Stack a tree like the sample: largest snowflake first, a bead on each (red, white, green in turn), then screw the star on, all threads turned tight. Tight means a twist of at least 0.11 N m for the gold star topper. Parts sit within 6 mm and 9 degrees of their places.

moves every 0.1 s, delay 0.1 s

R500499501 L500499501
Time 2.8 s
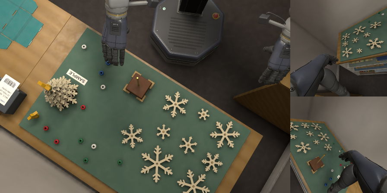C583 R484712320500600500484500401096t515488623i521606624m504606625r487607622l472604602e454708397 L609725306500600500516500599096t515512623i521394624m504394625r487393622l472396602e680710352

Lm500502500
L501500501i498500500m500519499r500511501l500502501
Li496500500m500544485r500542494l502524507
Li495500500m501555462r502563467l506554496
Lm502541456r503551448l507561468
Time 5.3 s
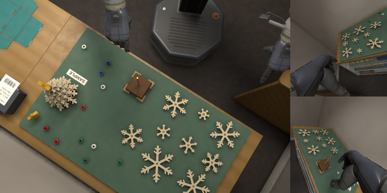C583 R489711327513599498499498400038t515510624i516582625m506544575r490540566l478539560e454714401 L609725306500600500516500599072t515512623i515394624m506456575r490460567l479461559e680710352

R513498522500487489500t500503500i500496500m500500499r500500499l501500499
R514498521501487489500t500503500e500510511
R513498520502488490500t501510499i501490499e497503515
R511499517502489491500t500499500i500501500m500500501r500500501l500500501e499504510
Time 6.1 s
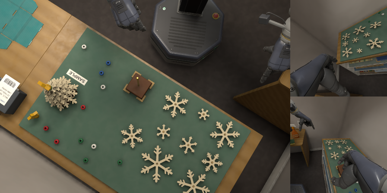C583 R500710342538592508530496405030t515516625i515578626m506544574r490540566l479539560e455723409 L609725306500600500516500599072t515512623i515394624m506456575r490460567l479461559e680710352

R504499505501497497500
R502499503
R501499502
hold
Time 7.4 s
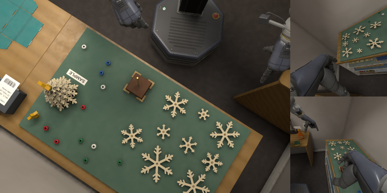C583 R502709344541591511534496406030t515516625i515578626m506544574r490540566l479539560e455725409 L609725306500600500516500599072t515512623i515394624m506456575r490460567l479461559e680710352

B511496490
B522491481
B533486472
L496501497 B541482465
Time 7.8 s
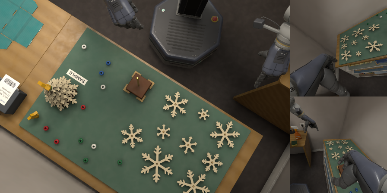C583 R495709342541591508530495405030t515516625i515578626m506544574r490540566l479539560e452725408 L601725299500600500520500598072t515512623i515394624m506456575r490460567l479461559e675710345

B547480460
B550479457
B550478456
B548479457
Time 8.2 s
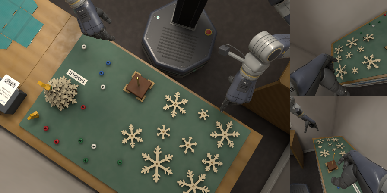C583 R471710333542591504518496402030t515516625i515578626m506544574r490540566l479539560e438725405 L570725277500600500532499595072t515512623i515394624m506456575r490460567l479461559e651710316

B544481461
B538484467
B529488475
B518493483
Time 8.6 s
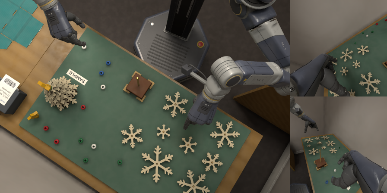C583 R448710329543590499506496400030t515516625i515578626m506544574r490540566l479539560e424725405 L541725263501600500543499590072t515512623i515394624m506456575r490460567l479461559e625710290

B508497493
R505498503
hold
hold
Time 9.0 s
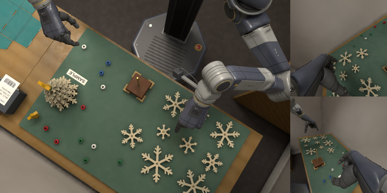C583 R445709330542591498504495400030t515516625i515578626m506544574r490540566l479539560e420725405 L537725261500600500544500590072t515512623i515394624m506456575r490460567l479461559e618710284

hold
hold
hold
hold
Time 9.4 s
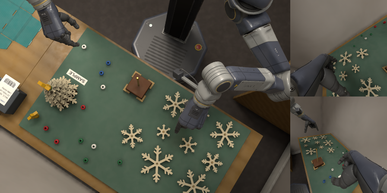C583 R445710329542591498504496400030t515516625i515578626m506544574r490540566l479539560e420725405 L536725261500600500544500590072t515512623i515394624m506456575r490460567l479461559e618710284

hold
hold
hold
R500504500e500504499 L500504500e499505500
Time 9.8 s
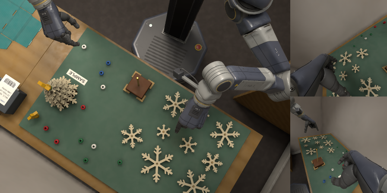C583 R445710329542591498504496400030t515516625i515578626m506544574r490540566l479539560e420725405 L537725261500600500544500590072t515512623i515394624m506456575r490460567l479461559e618710284

R501512501e500512499 L500512501e499513500
R501520501e500520500 L501520501e500520500
R501524501e501524500 L501524501e500523500
R501524501e501524500 L501524501e500524501
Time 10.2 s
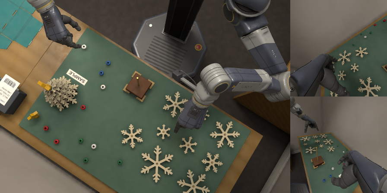C583 R445716329542591498504496400030t515516625i515578626m506544574r490540566l479539560e420730405 L536732261500600500544500590072t515512623i515394624m506456575r490460567l479461559e618715285

R501521501e500521499 L501521501e500522500
R501515501e498516498 L501515501e499517499
R501507501e498508498 L501507501e498509498
hold
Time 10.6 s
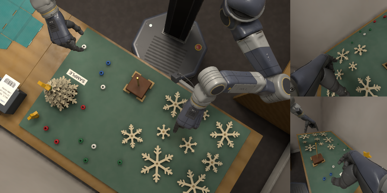C583 R445725329542591498504496400030t515516625i515578626m506544574r490540566l479539560e420740405 L537740261500600500544500590072t515512623i515394624m506456575r490460567l479461559e618725285

hold
R501499501
hold
R500500500t500506500i500496500 L500500500t500497501i500503501
R501500495500502500500t500507500i500494500 L499503496500500501500t500489502i500511502
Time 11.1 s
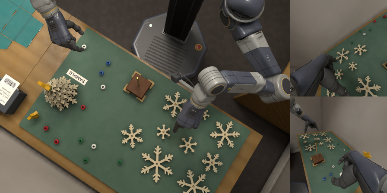C583 R445725329542591498504496400030t515516625i515578626m506544574r490540566l479539560e420740405 L537740261500600500544500590072t515512623i515394624m506456575r490460567l479461559e618725284

R501500488500504500500i500494500 L497507490501501503500t500489501i500511501
R501499475500508500500t500506499i500495499m500500499r500500499l500500499 L494514480502502506500t500488500i500513500
R502499463500513500500t500501500i500498500m500499500r500500499l501500500 L490521471503502508500t500490500i500511500
R502500454500516500500r501500500l501500500 L488526464503503509500t500489500i500512500e497523505
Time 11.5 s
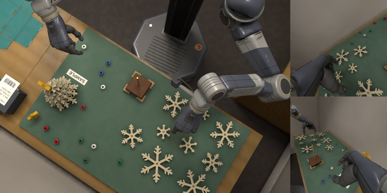C583 R445725323542590495498496400020t515523625i515571626m506544574r490540566l479539560e419739401 L534743256496600502546500589053t515500625i515408625m506456575r490460567l479461559e618730285

R502500451500517500500t500499500r500500501 L487528461503503510500t500487500i500512500e494523505
R502499450499517501500m500501500 L486528460504503511500t500489500i500510500e490523504
R502499450499517501500m500501500 L486528460504504511500t500491500i500505500e485520501
R501501451499518500500 L487527462503503510500t500498500i500503500e484516499
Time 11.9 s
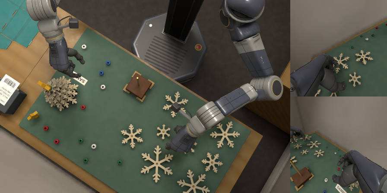C583 R445725301540591486474496404019t515523625i515571626m506543574r490540566l479539560e418733390 L528755240482598509550501587032t515486625i515423625m506456575r490460567l479461559e615740287

R500503452499518500500 L487526465503503510500t500498500e482513498
R497506454499518500500 L488522469503503509500i500504500m500500499r500499499e482509497
R493511457499518500500 L490518474502502507500t500497499i500505499m500500497r500500497l500500498
R490516462499518501500 L492513480502501506500t500499500i499500500m500501500r500500499l500500501
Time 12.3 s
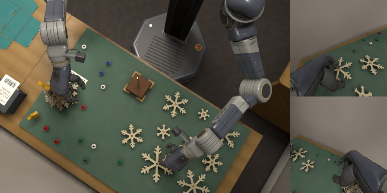C583 R444726279535590476449496414019t515523624i515571626m506544574r490540566l479539560e419727376 L521767224469594517554503584026t515482625i516426625m506456574r490460567l479461559e608745286

R487520466500518501500e508497479 L494510486501501505500m500500501l500500501
R483525469500518500500 L496507491501501503500
R480530472499518500500 L498504493i500499500
R477535476499518500500 L498501497500500501500
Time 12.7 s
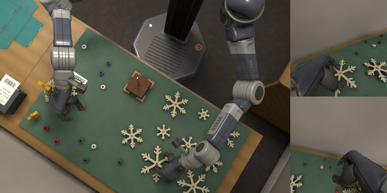C583 R438735263527591468428496430019t515523624i515571626m506544574r490540566l479539560e423725366 L518772217463591520555504583025t515481625i515426625m506456574r490460566l479461560e602746285

R475537478500518500500 L500500500
R474539479500518501500e512509484
R474539480500517501500e513507483 L501499501
R475537481500517500500e515507482
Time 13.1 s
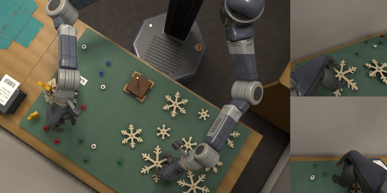C583 R427751252517591461413496451019t515523624i515571626m506544574r490540566l479539560e427730359 L518773216463590520555504583025t515481625i515426625m506456574r490460566l479461560e601746285

R477535482500516500500e518507479
R480531485500514500500e518505480
R483526488500512500500e517501481
R486520491499509501500
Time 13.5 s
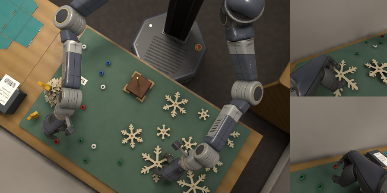C583 R416766243508591459404496472019t515523624i515571626m506544574r490540566l479539560e434732351 L518773216463590520555504583025t515481625i515426625m506456574r490460566l479461560e601746285

R489515493499507501500
R493511496500505500500
R496506497500503500500
R498502499500502500500
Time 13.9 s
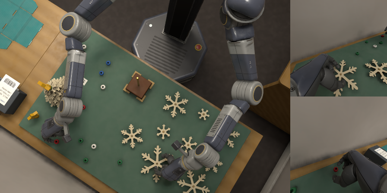C583 R411774239503591458401496483019t515523624i515571626m506544574r490540566l479539560e439733345 L518773216463591520555504583025t515481625i515426625m506456574r490460566l479461560e601746285

hold
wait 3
L500499502
R500499502 L500498502
hold
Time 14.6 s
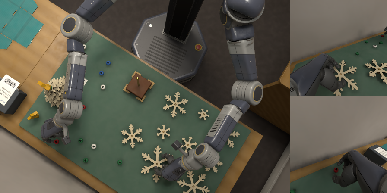C583 R410775239503591458401496485019t515523624i515571626m506544574r490540566l479539560e440732344 L518773216463590520555504583025t515481625i515426625m506456574r490460566l479461560e601746285

hold
hold
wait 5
L498506499
L496514496
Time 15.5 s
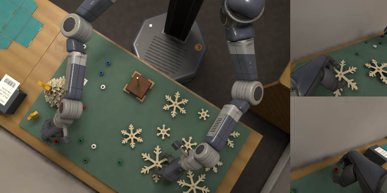C583 R410775239503591458401496485019t515523624i515571626m506544574r490540566l479539560e440733344 L517773216463591520555504583025t515481625i515426625m506456574r490460566l479461560e601746285

L495519495
L495521495
L497520498
L499516500
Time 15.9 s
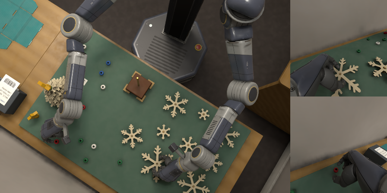C583 R410775239503591458401496485019t515523624i515571626m506544574r490540566l479539560e440733344 L515782213463590521556504583025t515481625i515426625m506456574r490460566l479461560e598748285

L501510501
L500506501
hold
hold
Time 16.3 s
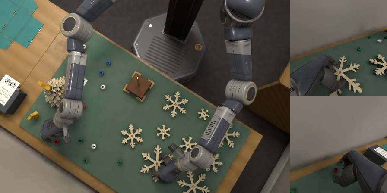C583 R410774239503591458401496485019t515523624i515571626m506544574r490540566l479539560e440732344 L515785213462590520555505583025t516481625i515426625m506456574r490460566l479461560e596750286

Lt498499500
hold
hold
L500500503t497499499
L500496504
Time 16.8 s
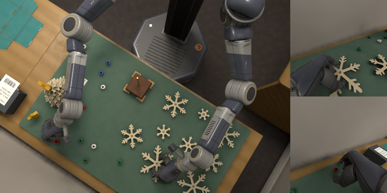C583 R410775239503591458401496485019t515523624i515571626m506544574r490540566l479539560e440733344 L515785213463590521555504583025t516481625i515426625m506456574r490460566l479461560e596750286

L500494503e503496499
L500494502t500500501
Lt501500501
hold
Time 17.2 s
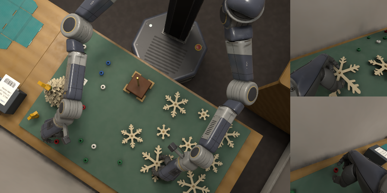C583 R410775239503591458401496485019t515523624i515571626m506544574r490540566l479539560e440732344 L515783213463591520555504583025t514480624i515426625m506456574r490460566l479461560e598749286

Lt501496500i500504500
Lt501494500i500505500
Li500505500
Lt500495500i500499500
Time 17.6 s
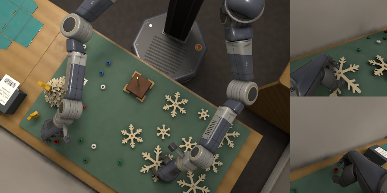C583 R410775239503591458401496485019t515523624i515571626m506544574r490540566l479539560e440732344 L515783213463590520555504583020t515477625i515428626m506456574r490460566l479461560e598749286

Lt500494500i500499500
hold
Lt501494500
Lt501494500
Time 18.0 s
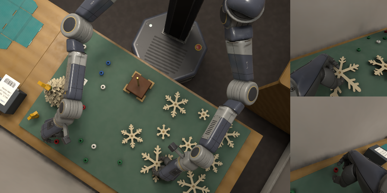C583 R410775239503591458401496485019t515523624i515571626m506544574r490540566l479539560e440732344 L515783213463590520555504583017t514473625i515427626m506456574r490460566l479461560e598749286

Lt501493499
Lt501495498i501505499m500500499
Lt501494498i501507499m500500497r500499498l500500498
Lr500500497
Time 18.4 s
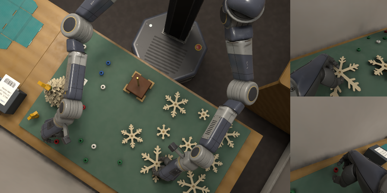C583 R410775239503591458401496485019t515523624i515571626m506544574r490540566l479539560e440732344 L515783213463591520555504583015t514471625i515427625m506456574r490460566l479461560e598749286

L499500501m500500497l501500497
Lm500500497r500500497
L500500502
L500501502m500500498r500499498l500499498
hold
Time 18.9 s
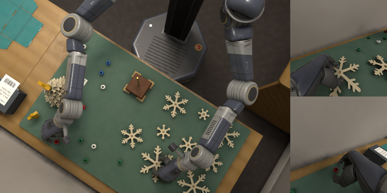C583 R410775239503591458401496485019t515523624i515571626m506544574r490540566l479539560e440732344 L515783213462590520555504583014t514471625i515428625m506456569r490460562l479461556e598749286

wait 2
L499496501
L499490502
L498478506
L497468512
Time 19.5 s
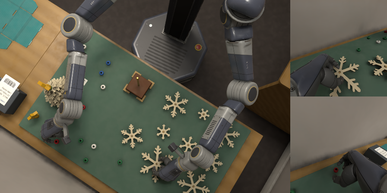C583 R410775239503591458401496485019t515523624i515571626m506544574r490540566l479539560e440732344 L515782213463591520555504583014t514471625i515428625m506456568r490459561l479460555e598748285

L497465524
L495465535e515495501
L493465540
L492465541
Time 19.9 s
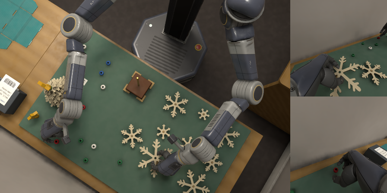C583 R410775239503591458401496485019t515523624i515571626m506544574r490540566l479539560e440732344 L513768223463591520555505583014t514471625i515428625m506456568r490459561l479460555e603746285

L492465541
L493465541
L493465541e503486495
L492465541e501483493
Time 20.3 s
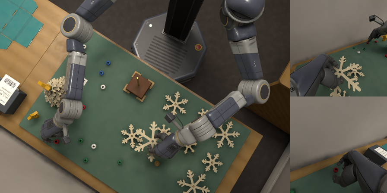C583 R410775239503591458401496485019t515523624i515571626m506544574r490540566l479539560e440732344 L510753241462591520555505583014t515471625i515428625m506456568r490459561l479460555e607744285

L492466542e498483492
L492468544
L491472546
L491477548
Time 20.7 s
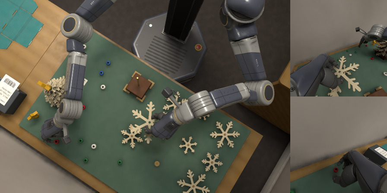C583 R410775239503591458401496485019t515523624i515571626m506544574r490540566l479539560e440733344 L507738259462591520555505583014t515471625i515428625m506456568r490459561l479460555e607736282

L491483548e489485493
L491489546e488486493
L492494541
L494497535
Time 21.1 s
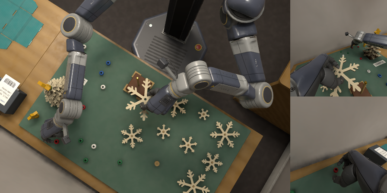C583 R410775239503591458401496485019t515523624i515571626m506544574r490540566l479539560e440732344 L504730280462591520555505583014t515471625i515428625m506456568r490459561l479460555e602730279

L495498528
L496500522
L498500515
L499500510
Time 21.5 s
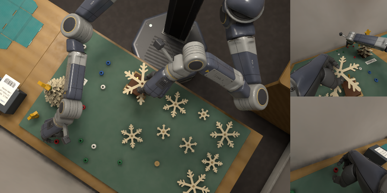C583 R410775239503591458401496485019t515523624i515571626m506544574r490540566l479539560e440733344 L501730292462591520555505583014t515471625i515428625m506456568r490459561l479460555e596727277

hold
hold
hold
hold
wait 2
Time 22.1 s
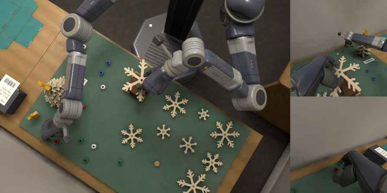C583 R410775239503591458401496485019t515523624i515571626m506544574r490540566l479539560e440733344 L501730295463591520555504583014t515471625i515428625m506456568r490459561l479460555e595727277

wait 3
R497504500 L498500504500499500500
R493510499 L496501506
R491515499 L494503507500499500500
R491516498 L493504507
